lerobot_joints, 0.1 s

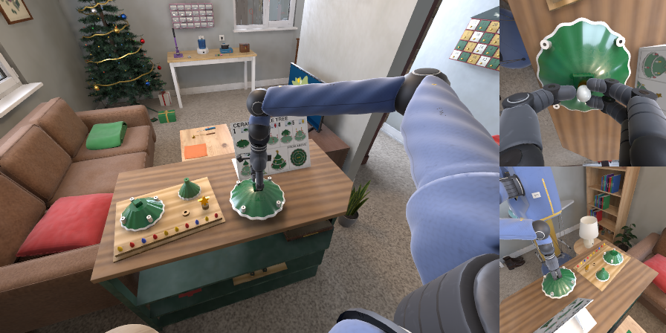R joints 93 50 -102 108 -80 -1 165, 714 -314 140, 0 0 -100, 95 -30 0, 15, tips 0 -22 158, 15 15 160, -15 16 160. Torso joints 754. Camera 135 -40 779, 70 -29 -65, -38 -92 0
{"j1.pos": 93.4, "j2.pos": 50.4, "j3.pos": -102.1, "j4.pos": 108.3, "j5.pos": -80.5, "j6.pos": -1.0, "j7.pos": 165.3, "grip.pos": 10, "thumb_x.pos": 0.0, "thumb_y.pos": -22.0, "thumb_z.pos": 158.1, "index_x.pos": 15.2, "index_y.pos": 15.2, "index_z.pos": 160.2, "middle_x.pos": -15.2, "middle_y.pos": 15.7, "middle_z.pos": 159.7, "t1.pos": 754.4}

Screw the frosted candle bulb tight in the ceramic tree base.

{"j1.pos": 93.4, "j2.pos": 50.4, "j3.pos": -102.1, "j4.pos": 108.3, "j5.pos": -80.5, "j6.pos": -1.1, "j7.pos": 165.3, "grip.pos": 18, "thumb_x.pos": 0.0, "thumb_y.pos": -26.2, "thumb_z.pos": 158.1, "index_x.pos": 15.2, "index_y.pos": 25.2, "index_z.pos": 159.7, "middle_x.pos": -15.2, "middle_y.pos": 24.8, "middle_z.pos": 159.7, "t1.pos": 754.5}
